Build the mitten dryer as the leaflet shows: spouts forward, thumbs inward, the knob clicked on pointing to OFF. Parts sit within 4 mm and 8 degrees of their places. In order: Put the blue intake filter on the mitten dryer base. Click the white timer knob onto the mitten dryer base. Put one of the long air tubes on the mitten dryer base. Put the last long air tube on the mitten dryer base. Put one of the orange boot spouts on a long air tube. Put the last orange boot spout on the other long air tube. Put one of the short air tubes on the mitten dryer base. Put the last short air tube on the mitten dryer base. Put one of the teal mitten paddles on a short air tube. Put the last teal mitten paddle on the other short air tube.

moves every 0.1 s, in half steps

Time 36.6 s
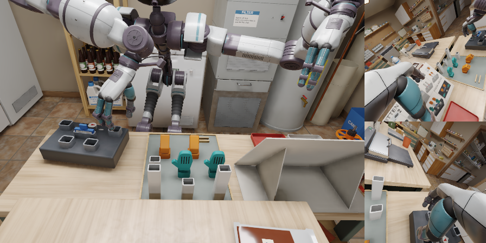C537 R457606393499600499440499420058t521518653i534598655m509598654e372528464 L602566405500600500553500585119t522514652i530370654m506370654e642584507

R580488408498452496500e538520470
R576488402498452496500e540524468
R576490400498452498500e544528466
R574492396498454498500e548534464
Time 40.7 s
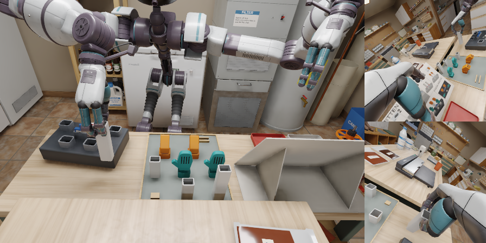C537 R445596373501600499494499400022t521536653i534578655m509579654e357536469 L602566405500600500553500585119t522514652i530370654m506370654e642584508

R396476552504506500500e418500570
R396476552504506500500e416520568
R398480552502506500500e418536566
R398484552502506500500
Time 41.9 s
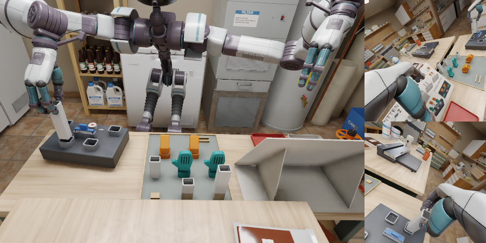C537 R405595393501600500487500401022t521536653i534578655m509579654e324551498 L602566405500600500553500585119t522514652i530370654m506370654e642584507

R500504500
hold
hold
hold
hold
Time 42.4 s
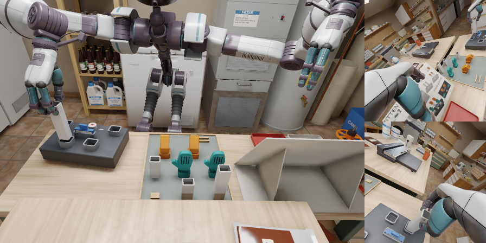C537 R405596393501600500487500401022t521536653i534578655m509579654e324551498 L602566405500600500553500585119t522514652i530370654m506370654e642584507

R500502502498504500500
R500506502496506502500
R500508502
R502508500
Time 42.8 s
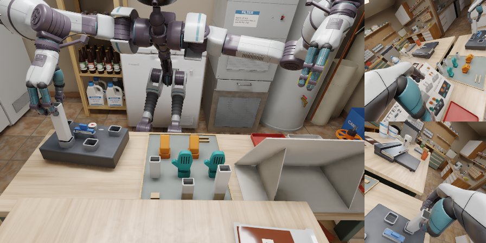C537 R405597394500600499484499401022t521536653i534578655m509579654e324551498 L602566405500600500553500585119t522514652i530370654m506370654e642584507

R500510500
R500516500
R500522502
R500526502
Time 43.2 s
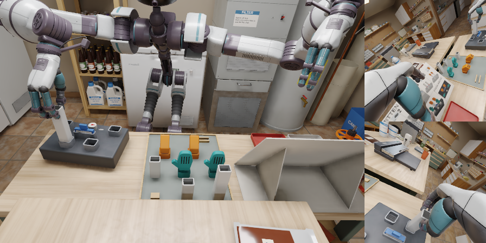C537 R405601394500600499484499401022t521536653i534578655m509579654e324552498 L602566405500600500553500585119t522514652i530370654m506370654e642584507

R500526500
R500522500
R500514500
hold
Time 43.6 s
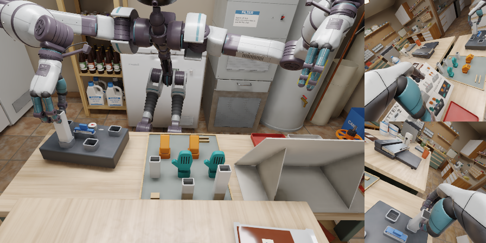C537 R405604394500600498484498401022t521536653i534578655m509579654e323554498 L602566405500600500553500585119t522514652i530370654m506370654e642584507

hold
R500504500t502513497i499493498m500494498
Rt501500500i500499500m500499500
Rt500499500i500501500m500501500
R500502500
Rt500500499i500501500m500501500
R500496500i500501500m500501500
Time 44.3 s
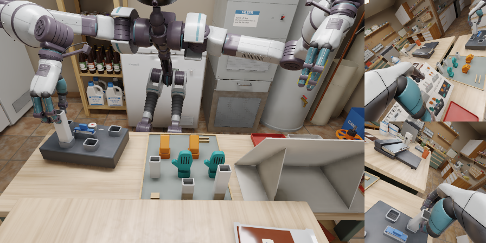C537 R405604394500600499484499401026t521533653i534580655m509581654e323554498 L602566405500600500553500585119t522514652i530370654m506370654e642584507

R500486500t500496500i500505500m500505500
R504472498t500491501i499511500m500509500e504482500
R518454494t500489501i499512500m500511500e514470490
R538444488500498500500t500489501i500511500m500511500
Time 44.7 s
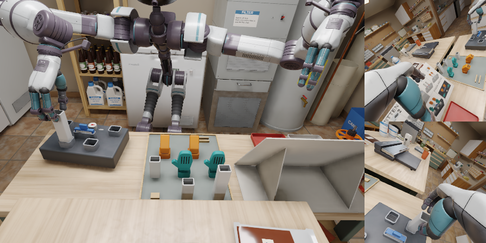C537 R406599393500600498484499401043t521526653i534590655m509589654e324551497 L602566405500600500553500585119t522514652i530370654m506370654e642584507

R570456478500496500500t501492500i500508500m500509500
R596474468500496500500
R610492464500496500500e568472424
R612500464500496500500e574474424
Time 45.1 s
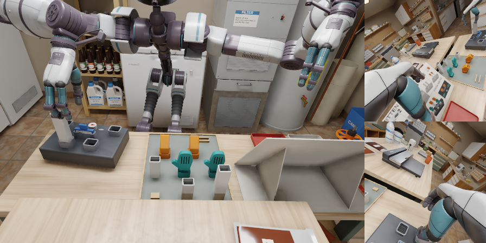C537 R424593388501600499487499401059t522518653i534597655m509598654e335546485 L602566405500600500553500585119t522514652i530370654m506370654e642584507

R610502466500496500500e576482426
R610506466500496500500e576488430
R610508466498496500500e578490434
R610508466498494500500e584490436
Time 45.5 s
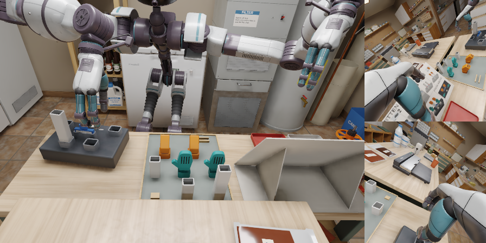C537 R446594381500600499490499401059t522518653i534597655m509598654e351542471 L602566405500600500553500585119t522514652i530370654m506370654e642584507

R610508466e588494438
R610508466500496500500e590496442
R612508466500494500500e592498446
R610506466498494498500e592502450
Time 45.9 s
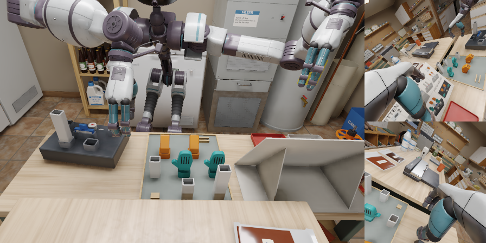C537 R468595374500600500493500400059t522518653i534597655m509598654e370541459 L602566405500600500553500585119t522514652i530370654m506370654e642584507

R610508466498496498500e594504454
R610508466498496500500e600502458
R610508466498496500500
R610508466498496500500
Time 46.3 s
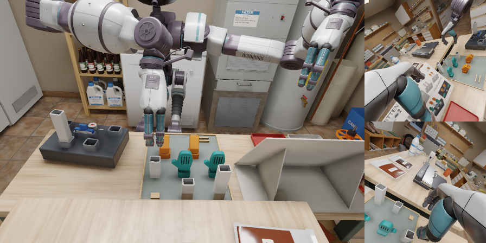C537 R491597367500600500496500400059t522518653i534597655m509598654e390542450 L602566405500600500553500585119t522514652i530370654m506370654e642584507

R610508466498496500500
R610508464498494500500
R608512464
R608514466498496498500
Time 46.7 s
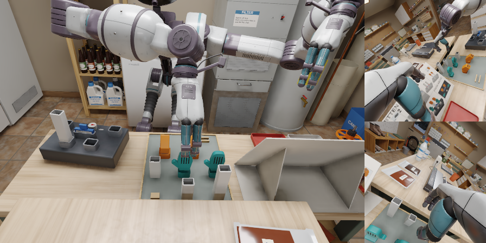C537 R513599360500600501499501400059t522518653i534597655m509598654e413545445 L602566405500600500553500585119t522514652i530370654m506370654e642584507

R608518468498496498500e608544484
R600522468496494500500e602552488
R582534474
R558536480
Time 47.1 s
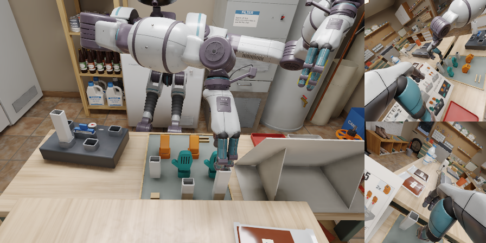C537 R533603355500600501503501400059t522518653i534597655m509598654e435554443 L602567405500600500553500585119t522514652i530370654m506370654e642584507

R530532488
R510524494498500498500
R498514498
hold
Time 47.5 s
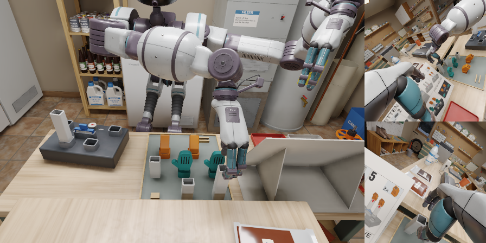C537 R538609353501600500502500400059t522518653i534597655m509598654e439557442 L602566405500600500553500585119t522514652i530370654m506370654e642584507

hold
hold
R500524500t500503500i500498500m500498500
R498548502500498500500t500507500i500494500m500495500e492536492
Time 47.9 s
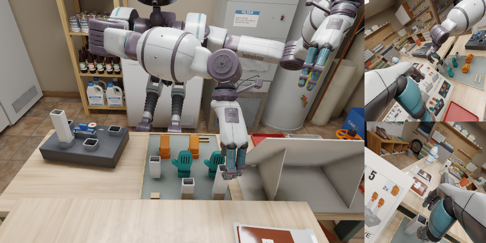C537 R538610353501600499503499400058t522518653i534597655m509598654e439557442 L602566405500600500553500585119t522514652i530370654m506370654e642584507

R496552502t500510500i500491500m500492500e488550490
R498536500t500511500i500489500m500490500e490540494
R500518500t500510500i500489500m500489500e500522496
R502506500t500509500i500489500m500489500
